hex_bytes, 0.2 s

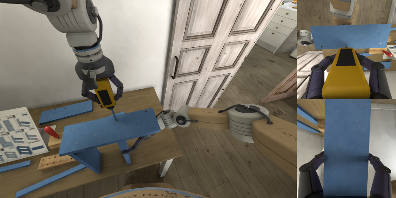R -120 540 232, -91 34 -25, 26 0 -97, 103, tips 0 -60 146, 0 60 147. L -135 295 263, 2 100 -2, -96 1 -27, 34, tips 0 25 145, 0 -26 146. Base. Camera 766, 0 75 66, 100 0 0

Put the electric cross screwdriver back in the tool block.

8027FB8028008008002808006FD7E680096D7F37F77ED748800800800D79800800800800800800800800800
